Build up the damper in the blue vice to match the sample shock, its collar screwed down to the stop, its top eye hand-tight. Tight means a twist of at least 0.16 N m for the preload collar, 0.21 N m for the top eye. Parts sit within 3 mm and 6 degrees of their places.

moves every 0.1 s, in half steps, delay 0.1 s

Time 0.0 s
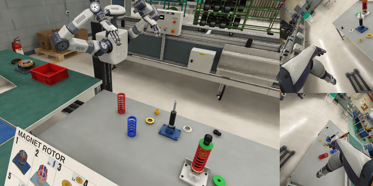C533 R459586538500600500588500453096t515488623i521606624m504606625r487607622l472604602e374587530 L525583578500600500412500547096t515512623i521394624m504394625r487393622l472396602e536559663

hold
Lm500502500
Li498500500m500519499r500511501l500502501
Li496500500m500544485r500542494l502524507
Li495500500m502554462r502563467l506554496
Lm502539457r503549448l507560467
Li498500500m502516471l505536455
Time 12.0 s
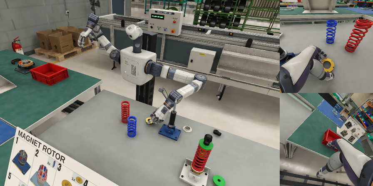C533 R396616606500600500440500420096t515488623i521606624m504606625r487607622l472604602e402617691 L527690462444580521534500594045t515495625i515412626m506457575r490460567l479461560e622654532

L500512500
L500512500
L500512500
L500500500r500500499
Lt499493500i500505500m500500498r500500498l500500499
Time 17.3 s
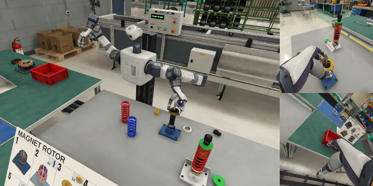C533 R396616606500600500440500420096t515488623i521606624m504606625r487607622l472604602e402617691 L557650436463582458424499565034t516486624i515421625m506455562r490457556l478459551e616644520

L500550500e511504517
L500560500e511506517
L500564500e510500519
L500562500
L500552500
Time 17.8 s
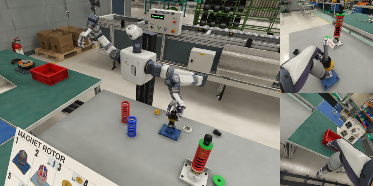C533 R396616606500600500440500420096t515488623i521606624m504606625r487607622l472604602e402617691 L557663437463582457424499565034t516486624i515421625m506455562r490457556l478459551e619645524

L500538500
L500526500
L500520500500502500500
L500512500500510500500
L502504500500520500500
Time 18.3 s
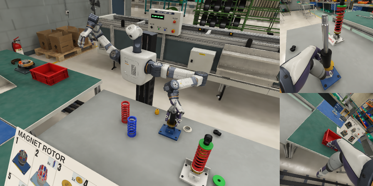C533 R396616606500600500440500420096t515488623i521606624m504606625r487607622l472604602e402617691 L557672437462582458424499565034t516487624i515421625m506455562r490457556l478459551e620644526

L502504498502536500500
L502504496502552500500
L502502496500564500500
L504502496500568500500e510504529
L504502496500566500500
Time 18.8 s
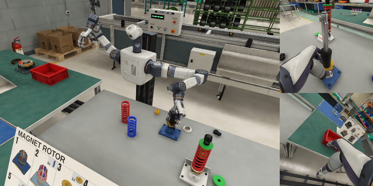C533 R396616606500600500440499420096t515488623i521606624m504606625r487607622l472604602e402617691 L556673437451583473450499587033t517486624i516421625m506455562r490457556l478459551e623643534

L503502494500560500500t499489499i501510499
L502502496498546500500t499496500i500503500
L502502496498530500500t500501500i500499500
L500502498500516502500t500503500i500497500
Lt499504500i500495500
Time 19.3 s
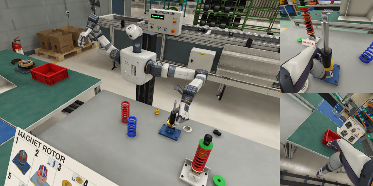C533 R396616606500600500440499420096t515488623i521606624m504606625r487607622l472604602e401617691 L557673437444583495491500600035t518488624i516420625m506455562r490457556l478459551e623644535

L500500500t497509500i499491500m500501505r500500503l500500503
Lt497507500m500501506r500501504l500501503
Lt498504500m500500506r500502507l501502506
Lt499499500i500501500m500501508r500503506
L503500492500498502500t500495500i500505500r500501506l500501505
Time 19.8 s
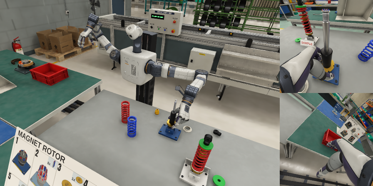C533 R396615606500600500440500420096t515488623i521606624m504606625r487607622l472604602e401617691 L557673437443582497494499600048t515497625i515411625m506456568r490459561l478460555e623645535

L508502479497496506500
L528502472497494506500t500496500
L558500475498494504500t500495500i500504500r500500499l501500500
L561500511500494502500t499486500i501509500m500500497r500500497l501500498
L533502563500494502500t500478500i501513499l501500497e522506574
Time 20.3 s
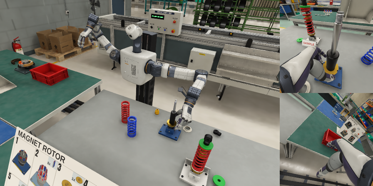C533 R395616606500600500440499420096t515488623i521606624m504606625r487607622l472604602e401617691 L561673433441581495491500600050t516502624i515417625m506457574r490460566l479461560e623645535

L482502571500494500500t501481499i501512499m500500497r500500497
L443498529498494500500t499504500i499491500m500500502r500500502l500500502
L440498475500496500500m500500503r500500502l500500502
L457502444502498500500i502495500
L509500447502496500500t500504500i503502501r500500501l500500501
